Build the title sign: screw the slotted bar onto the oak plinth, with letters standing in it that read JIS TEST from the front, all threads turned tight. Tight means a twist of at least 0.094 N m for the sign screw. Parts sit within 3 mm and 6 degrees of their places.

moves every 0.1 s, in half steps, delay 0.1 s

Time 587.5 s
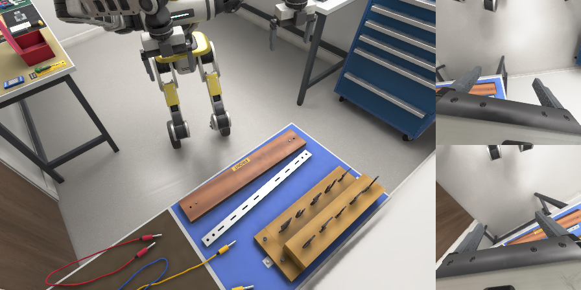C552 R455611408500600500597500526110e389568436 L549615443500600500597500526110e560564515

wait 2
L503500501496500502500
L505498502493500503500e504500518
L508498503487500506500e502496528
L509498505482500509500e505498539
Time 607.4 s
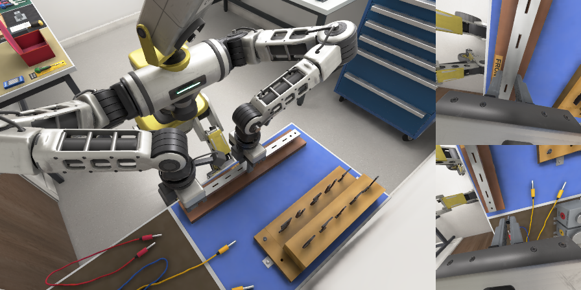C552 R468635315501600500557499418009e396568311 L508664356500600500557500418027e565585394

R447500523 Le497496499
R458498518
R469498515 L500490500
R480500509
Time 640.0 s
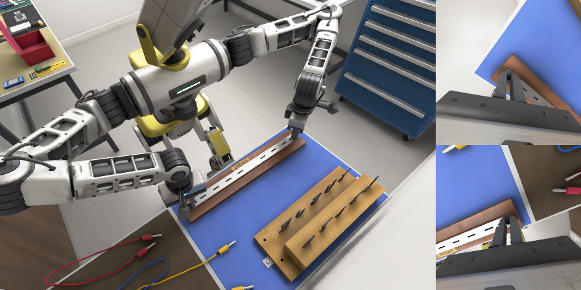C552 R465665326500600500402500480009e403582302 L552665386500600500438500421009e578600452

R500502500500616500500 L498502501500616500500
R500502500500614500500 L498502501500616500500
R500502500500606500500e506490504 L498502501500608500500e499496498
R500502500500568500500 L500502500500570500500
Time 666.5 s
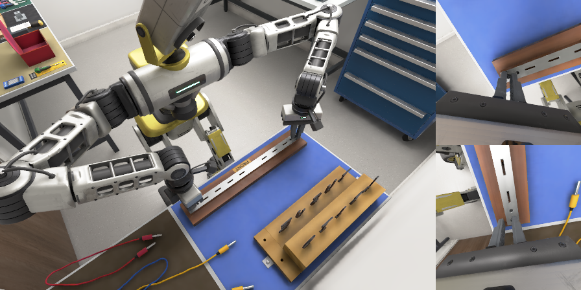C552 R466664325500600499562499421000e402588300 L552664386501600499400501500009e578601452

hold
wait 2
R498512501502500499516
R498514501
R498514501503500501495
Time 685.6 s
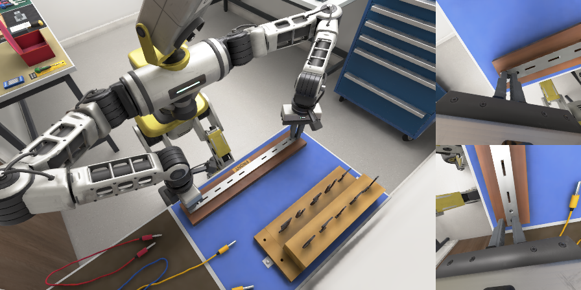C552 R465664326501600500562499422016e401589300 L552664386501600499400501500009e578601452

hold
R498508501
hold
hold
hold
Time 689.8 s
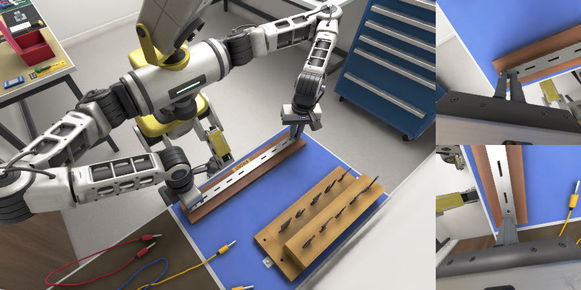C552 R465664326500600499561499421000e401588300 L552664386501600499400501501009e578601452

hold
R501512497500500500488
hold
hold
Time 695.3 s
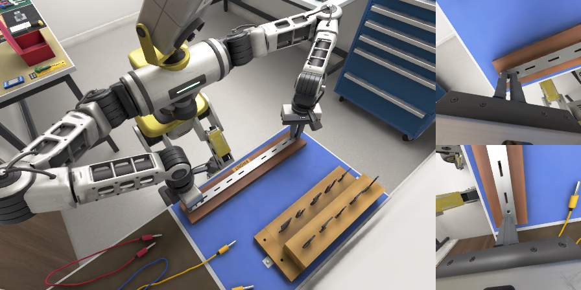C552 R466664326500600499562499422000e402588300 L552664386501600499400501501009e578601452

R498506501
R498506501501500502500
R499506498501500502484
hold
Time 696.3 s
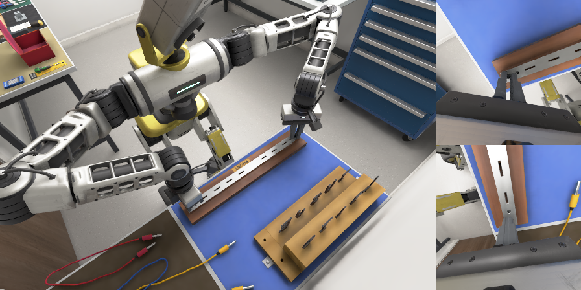C552 R465664326500600499562499421004e401588300 L552664386501600499400501501009e578601452

R500510500501500502495
R500510500503500501500
hold
R498510501
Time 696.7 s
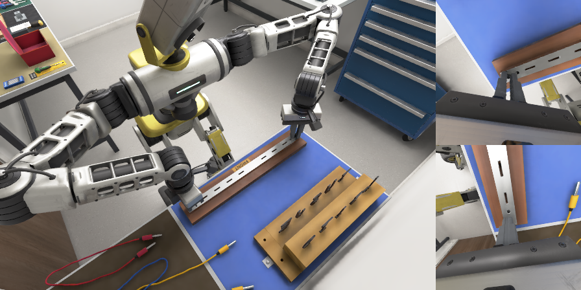C552 R466664326501600499562499422000e401588300 L552664386501600499400501501009e578601453

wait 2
R498512501501500502516
hold
R499512498500502500491
hold
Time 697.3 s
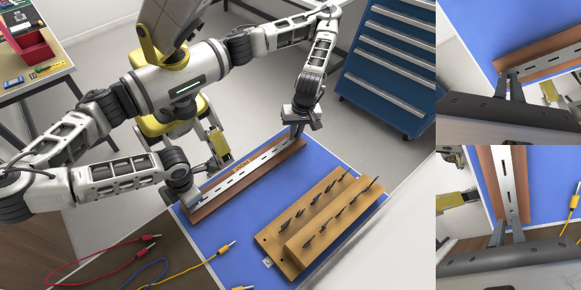C552 R465664326500600499562499422013e401588300 L552664386501600499400501500009e578601452

hold
hold
hold
R498508501501500502516
R498506501
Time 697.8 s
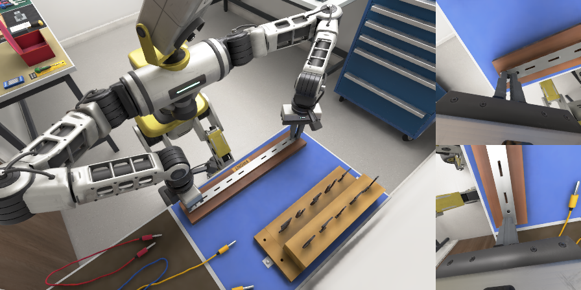C552 R465664326501600499562499421000e401588300 L552664386501600499400501501009e578601452

hold
R502506499503500501484
hold
hold
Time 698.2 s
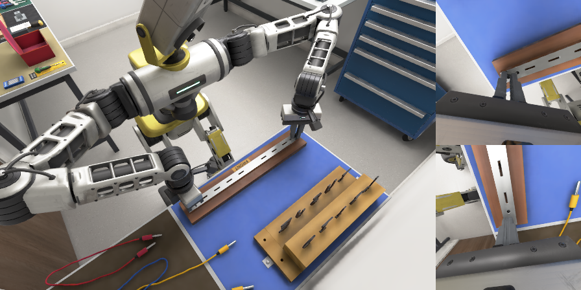C552 R465664326500600500562500421000e401589300 L552664386501600499400501501009e578601452

R500508500
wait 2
R500508500500500500516
R500510500
R501510497500500500488
hold
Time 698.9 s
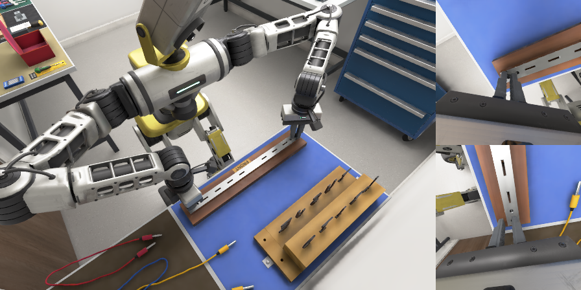C552 R465664326500600499562499422013e401589300 L552664386501600499400501500009e578601452

hold
hold
hold
R500512500500500500516
hold
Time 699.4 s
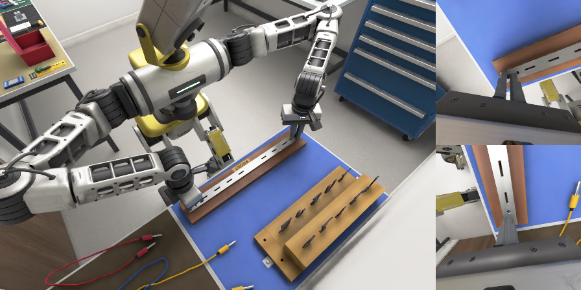C552 R465664326500600499562499422006e401589300 L552664386501600499400501501009e578601452

R499512498501502502494
hold
R498512501503500501500
hold
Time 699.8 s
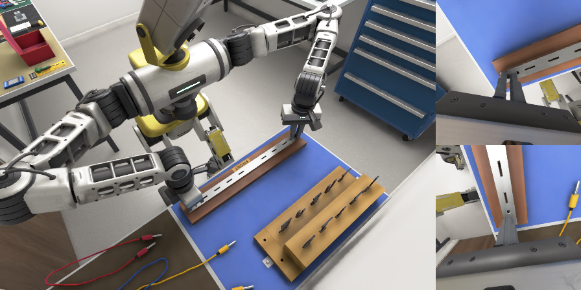C552 R466664326500600499562499421000e401589300 L552664386501600499400501501009e578601452

hold
R498508501501500502516
R498506501
hold
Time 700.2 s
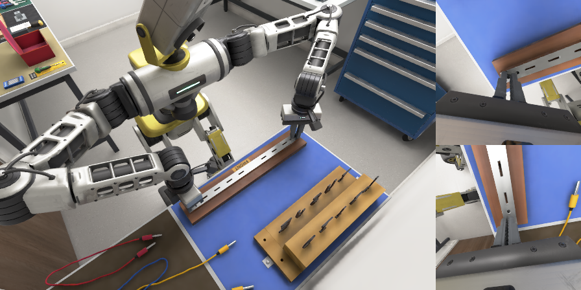C552 R465664326500600499562499421016e401589300 L552664386501600499400501500009e578601452

R501506497500500500484
hold
hold
R500508500
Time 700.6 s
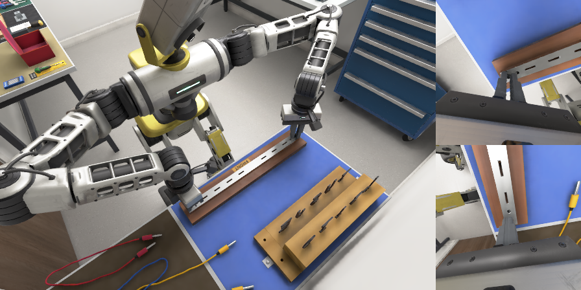C552 R465664326501600499562499421000e401589300 L552664386501600499400501501009e578601452

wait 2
R500508500501500502516
R500510500
R501510497500500500488
hold
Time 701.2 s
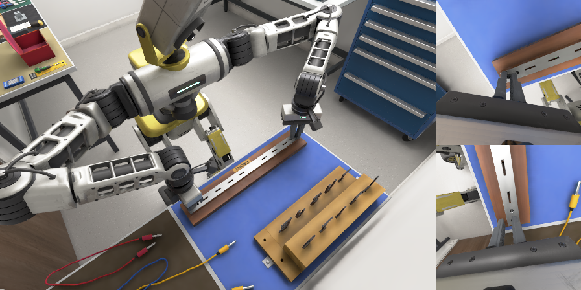C552 R465664326500600499562499421016e401589300 L552664386501600499400501500009e578601452

hold
hold
hold
R498512501503498501516
hold
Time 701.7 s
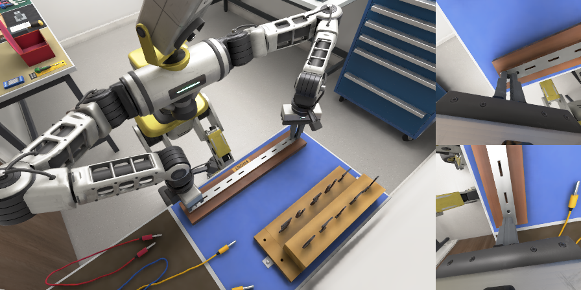C552 R465664326500600499562499422000e401589300 L552664386501600499400501501009e578601452

R501512497500500500485
hold
hold
hold
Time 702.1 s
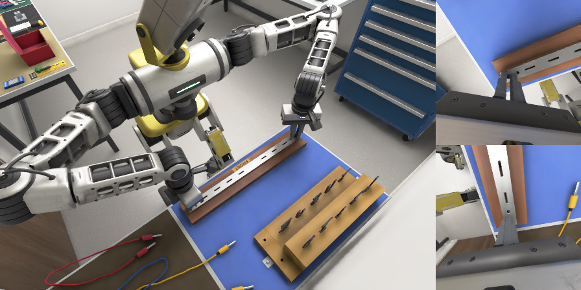C552 R465664326501600499562499422000e401589300 L552664386501600499400501501009e578601452

hold
R498508501501500502516
R498506501
hold
R502506499503500501484
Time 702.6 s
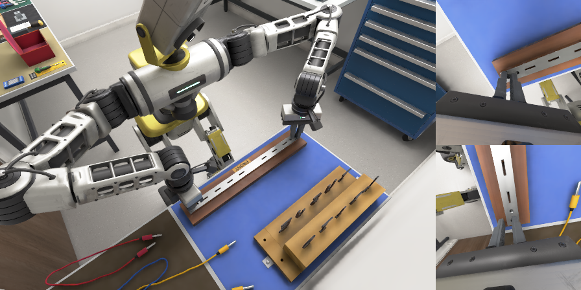C552 R465664326500600499562499422016e401589300 L552664386501600499400501500009e578601453

hold
R501508497500502500500
R498508501
R498508501500500500500
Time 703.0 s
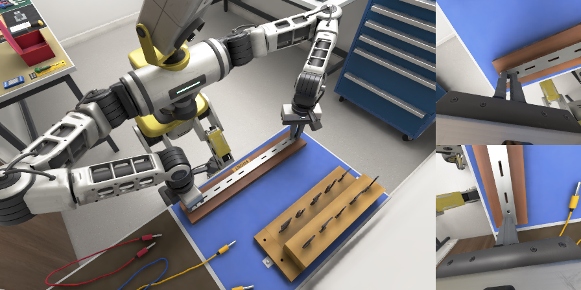C552 R465664326500600499562499421000e401589300 L552664386501600499400501501009e578601452

hold
hold
R498508501501500502516
R498510501
R498510501501500502495
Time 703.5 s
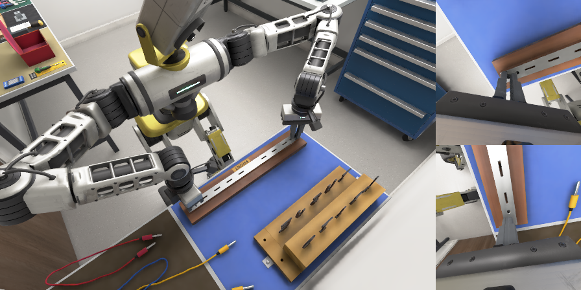C552 R465664326500600499562499422003e401589300 L552664386501600499400501501009e578601452

hold
R498510501
hold
hold
R500512500502500499516
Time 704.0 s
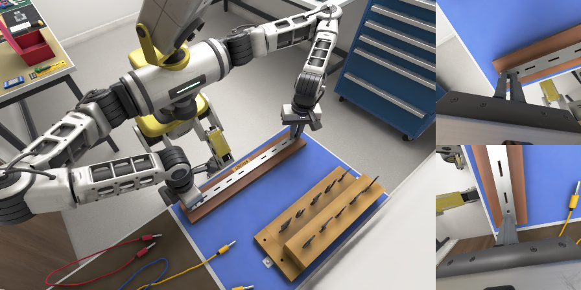C552 R465664326500600499562499422000e401589300 L552664386501600499400501501009e578601452

hold
R501512497500500500485
Re504496500
hold
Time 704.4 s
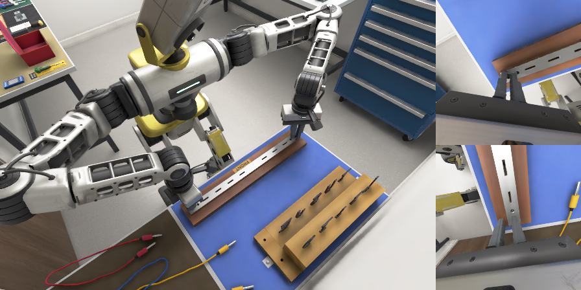C552 R466664326501600499562498422001e401588300 L552664386501600499400501501009e578601453

hold
hold
R498508501503498501516
R498506501
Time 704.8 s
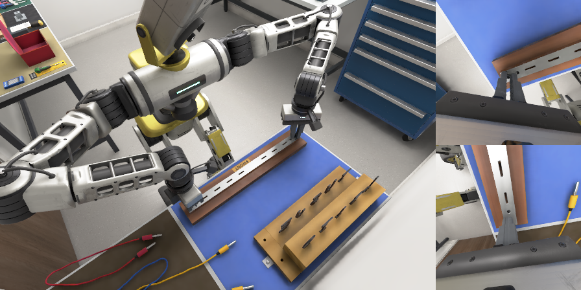C552 R466664326501600499562499422003e401588300 L552664386501600499400501501009e578601453

R498506501501500502500
R500506500501500502484
hold
hold
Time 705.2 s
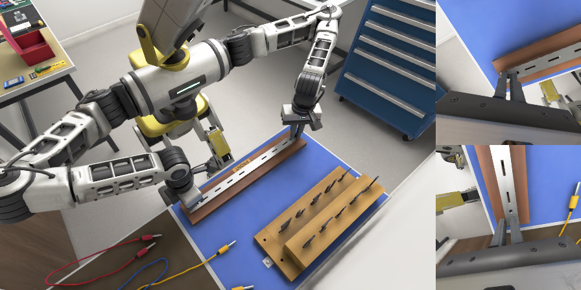C552 R465664326500600500563500422000e401588300 L552664386501600499400501501009e578601453

R500508500
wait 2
R500508500500502500516
R500510500500504500500
R501510497500504500491
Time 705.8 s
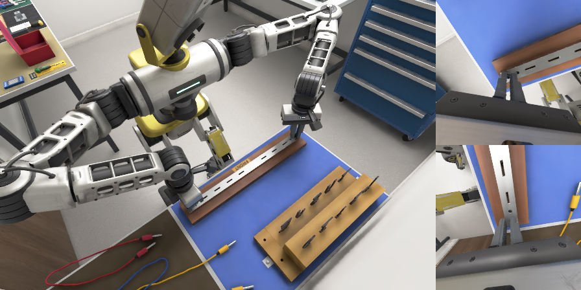C552 R465664326500600499562499421016e401588300 L552664386501600499400501500009e578601452

hold
hold
hold
hold
R498512501501500502516
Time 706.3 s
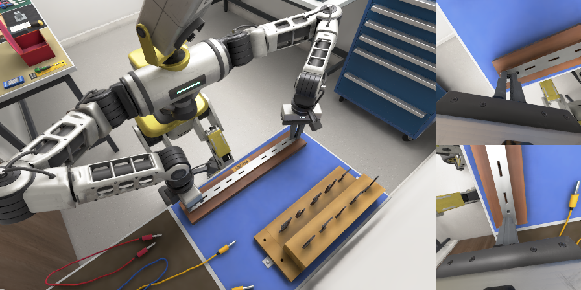C552 R465664326500600499561499421000e401588300 L552664386501600499400501501009e578601452

R498512501501498502500
R501512497500498500488
hold
R498512501503500501500
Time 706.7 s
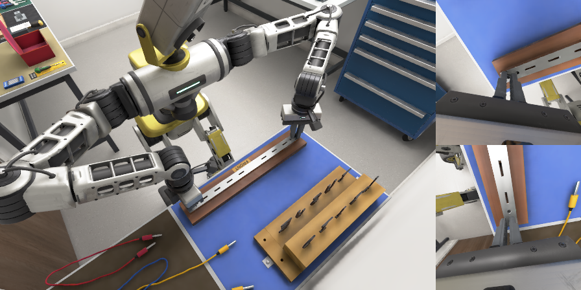C552 R465664326500600499562499421000e401588300 L552664386501600499400501501009e578601452

hold
hold
R498508501501500502516
R498506501
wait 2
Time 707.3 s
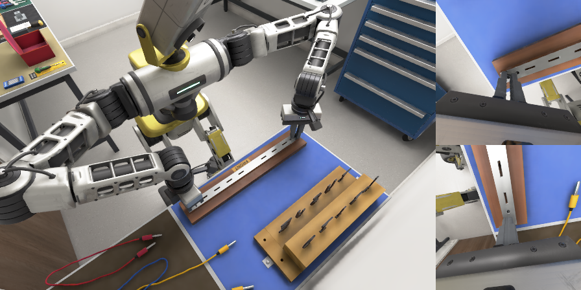C552 R465664326500600499562499421000e401588300 L552664386501600499400501501009e578601453

hold
hold
R501508497500500500484
hold
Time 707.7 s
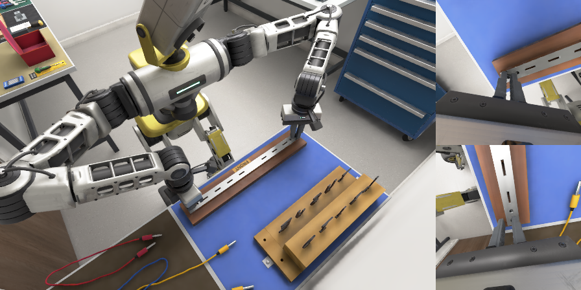C552 R465664326501600499562499422002e401588300 L552664386501600499400501501009e578601453

hold
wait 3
R500508500503500501516
R500510500
R500510500500500500495
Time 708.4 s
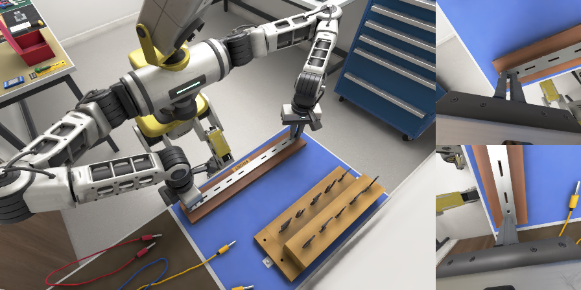C552 R465664326500600500562500422015e401588300 L552664386501600499400501500009e578601452

hold
hold
hold
hold
R498512501501502502516
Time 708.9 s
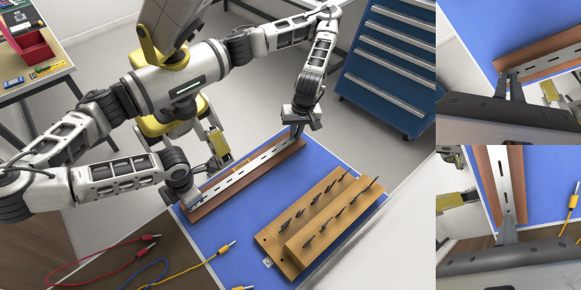C552 R465664326501600499562499422000e401588300 L552664386501600499400501501009e578601452

hold
hold
R501512497503500501484
hold
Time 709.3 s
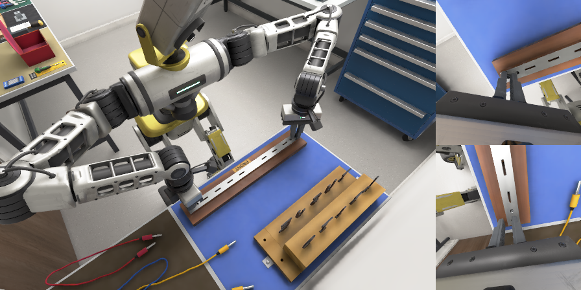C552 R465664326500600499562499421016e401588300 L552664386501600499400501500009e578601452

hold
hold
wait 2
R498508501500500500516
R498506501
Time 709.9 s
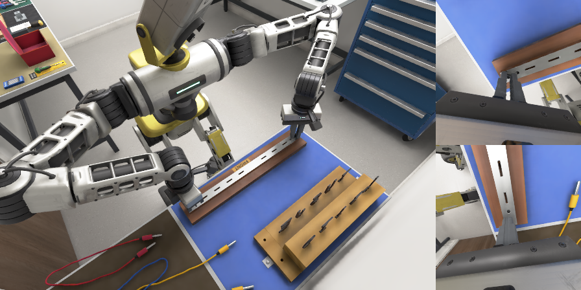C552 R465664326500600499562500421009e401588300 L552664386501600499400501501009e578601452

hold
R502506499501502502484
hold
hold
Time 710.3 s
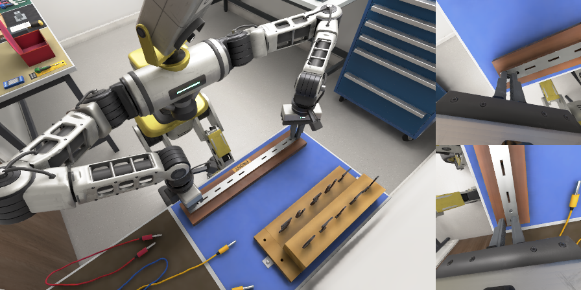C552 R465664326500600499561500421000e402588300 L552664386501600499400501501009e578601453

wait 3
R500508500502498499516
R500510500
R501510497500498500491
hold
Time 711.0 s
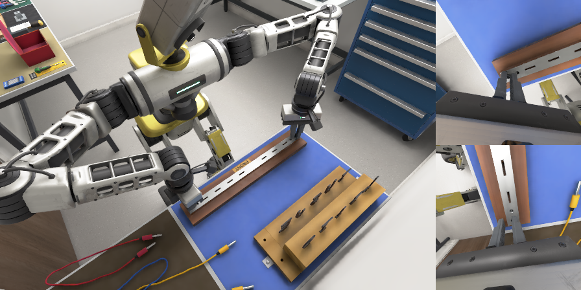C552 R465664326500600500562499421016e401588300 L552664386501600499400501500009e578601452

hold
hold
hold
R500512500501502502516
hold
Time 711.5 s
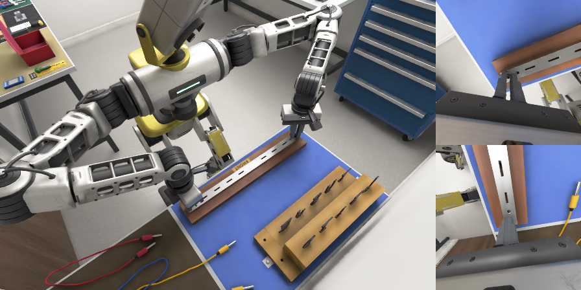C552 R465664326500600499562500421003e402588300 L552664386501600499400501501009e578601452

R500512500502500499495
R499512498502500499500
hold
R498512501
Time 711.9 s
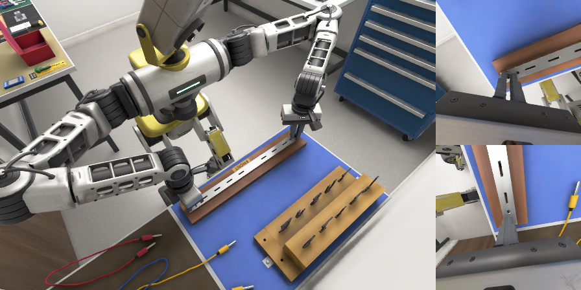C552 R466664326501600499562499421000e401588300 L552664386501600499400501501009e578601452

hold
hold
R498508501501500502516
R498506501
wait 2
R501506497500502500484
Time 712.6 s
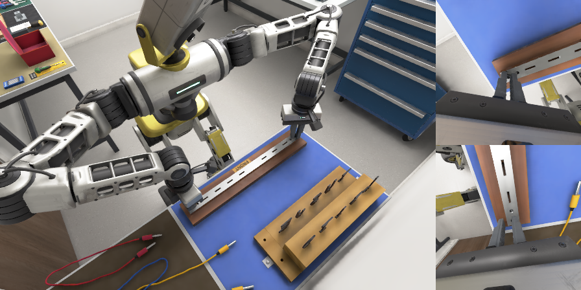C552 R465664326500600499562499422016e401588300 L552664386501600499400501500009e578601453

hold
R498508501
hold
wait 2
R500508500503500501516
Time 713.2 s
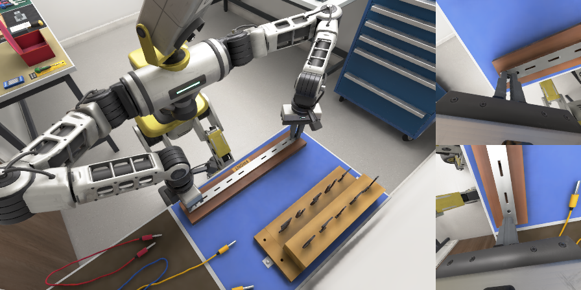C552 R465664326500600499561499421000e401588300 L552664386501600499400501501009e578601452

R500510500503498501500
R501510497500498500491
hold
hold
